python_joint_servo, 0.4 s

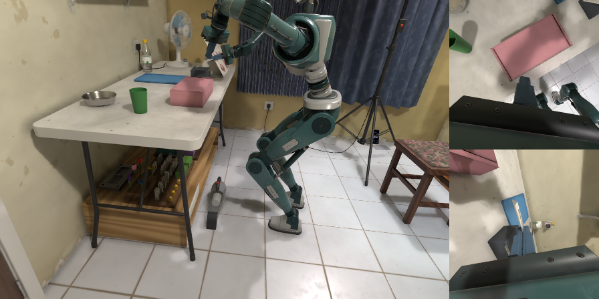R joints 97 48 -118 125 -1 -63 15, 541 -142 897, 94 19 -30, 30 6 95, 0. L joints 134 66 -116 127 97 -72 27, 416 231 974, 39 -16 -91, -52 -85 -8, 0. Torso joints 280. Base. Camera -39 1388 1153, 26 -84 -47, -95 -32 4
right.servo_j([1.689, 0.843, -2.061, 2.189, -0.012, -1.092, 0.268])
right.gripper.move(0.000)
left.servo_j([2.336, 1.156, -2.028, 2.220, 1.696, -1.253, 0.473])
left.gripper.move(0.000)
torso.move(0.280)
base.move(0.000, 0.000, 0.000)

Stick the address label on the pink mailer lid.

right.servo_j([1.627, 0.519, -1.976, 2.161, 0.082, -1.375, 0.299])
left.servo_j([2.172, 1.254, -2.060, 2.063, 1.688, -0.974, -0.257])
torso.move(0.281)
